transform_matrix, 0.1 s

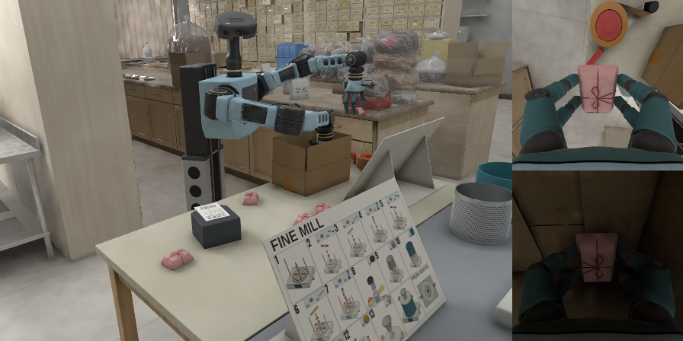R 438 13 846, 10 -1 -99, 54 84 5, 48, tips 19 -33 130, 19 32 131, -19 32 131, -19 -33 131. L 508 293 1047, 0 0 -100, -37 -93 0, 48, tips 19 32 131, 19 -32 131, -19 -32 131, -19 32 131. Base. Camera 639 -1563 1396, -29 90 -33, 95 30 -3
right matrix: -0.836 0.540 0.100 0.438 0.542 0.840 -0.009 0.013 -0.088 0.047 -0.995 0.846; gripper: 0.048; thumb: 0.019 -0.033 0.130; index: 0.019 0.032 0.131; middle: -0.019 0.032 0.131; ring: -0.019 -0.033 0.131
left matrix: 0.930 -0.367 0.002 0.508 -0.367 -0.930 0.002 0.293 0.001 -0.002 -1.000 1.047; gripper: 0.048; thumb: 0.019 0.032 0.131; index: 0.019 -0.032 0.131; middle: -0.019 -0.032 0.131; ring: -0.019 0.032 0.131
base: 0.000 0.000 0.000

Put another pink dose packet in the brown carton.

right matrix: -0.834 0.542 0.103 0.438 0.545 0.839 -0.006 0.013 -0.089 0.051 -0.995 0.827; gripper: 0.033; thumb: 0.019 -0.025 0.129; index: 0.019 0.019 0.128; middle: -0.019 0.018 0.128; ring: -0.019 -0.020 0.128
left matrix: 0.930 -0.367 0.001 0.508 -0.367 -0.930 0.002 0.293 0.000 -0.002 -1.000 1.047; gripper: 0.033; thumb: 0.019 0.025 0.130; index: 0.019 -0.019 0.128; middle: -0.019 -0.019 0.128; ring: -0.019 0.019 0.128
